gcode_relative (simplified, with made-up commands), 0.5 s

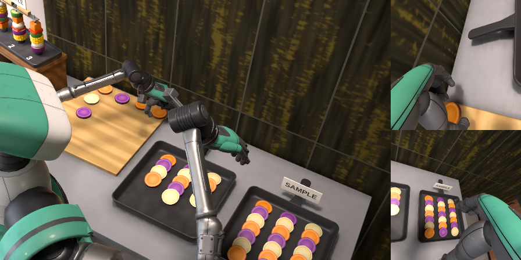R 436 -155 396, 0 0 -100, 100 0 0, 96, tips 15 -12 123, 21 106 124, 4 106 125, -13 107 122, -28 104 102. L 599 352 67, 3 8 -100, -94 34 -1, 41, tips 15 -8 117, 15 -85 118, 6 -43 74, -10 -40 66, -21 -39 60. Base. Camera -120 -788 1278, 44 58 -68, 85 -52 10

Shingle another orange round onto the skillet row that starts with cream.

T2 G91 G1 X20.6 Y45.8 Z-19.2 A-1.5 B1.0 C8.4 S40.9
